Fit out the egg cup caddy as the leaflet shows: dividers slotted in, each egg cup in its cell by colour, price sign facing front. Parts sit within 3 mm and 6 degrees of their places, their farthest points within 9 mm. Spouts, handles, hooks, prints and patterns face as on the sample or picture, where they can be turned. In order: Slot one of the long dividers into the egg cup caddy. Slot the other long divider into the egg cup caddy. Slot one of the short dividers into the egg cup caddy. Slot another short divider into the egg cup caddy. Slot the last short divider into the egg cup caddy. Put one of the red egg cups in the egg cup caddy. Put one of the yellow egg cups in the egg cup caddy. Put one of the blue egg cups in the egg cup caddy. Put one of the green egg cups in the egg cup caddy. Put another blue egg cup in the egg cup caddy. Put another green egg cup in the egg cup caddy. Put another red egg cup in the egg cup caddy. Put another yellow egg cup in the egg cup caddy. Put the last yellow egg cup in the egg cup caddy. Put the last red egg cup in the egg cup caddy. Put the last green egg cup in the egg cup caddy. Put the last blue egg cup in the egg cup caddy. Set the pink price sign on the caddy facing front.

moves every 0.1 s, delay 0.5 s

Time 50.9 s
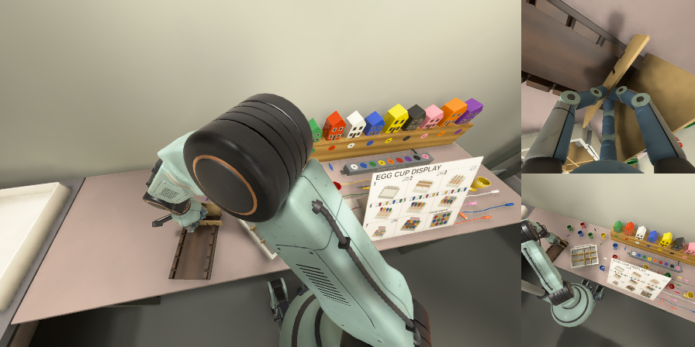C553 R439658313500599510501490599000t500491646i504504645m494504645e497535282

R517468494500505500500
R530469490499510501500
R540473487499515501500
R546478486499519500500
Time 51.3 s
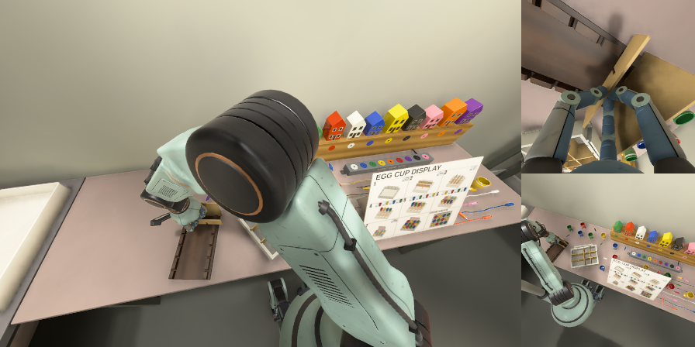C553 R439655313500599510501490599000t500491646i504504645m494504645e498534282

R548483486498520500500
R550487487498520500500
R551489490498520500500
R551490494499520500500
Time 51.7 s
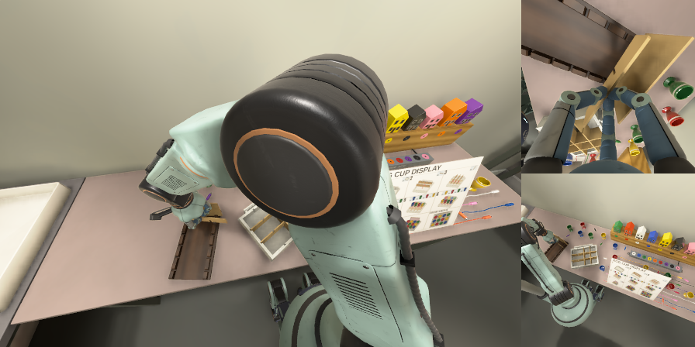C553 R446643311500600510508490599000t500491646i504504645m494504645e508525277

R552492500499519500500
R552496506498519499500
R547503511498518499500
R542510513499517499500
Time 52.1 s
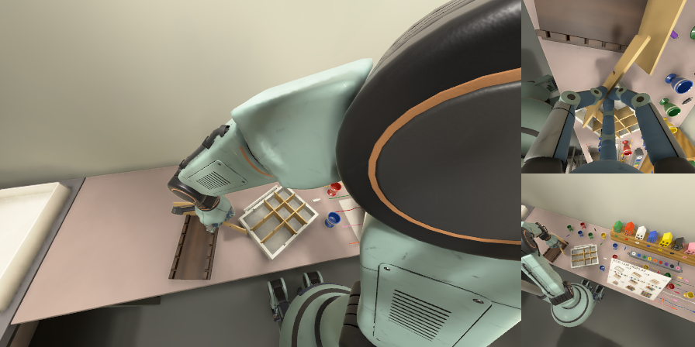C553 R469634305501600508539493592000t500491646i504504645m494504645e525515271

R534517511500513499500
R525520508500507499500
R515520504500503499500
R508517502
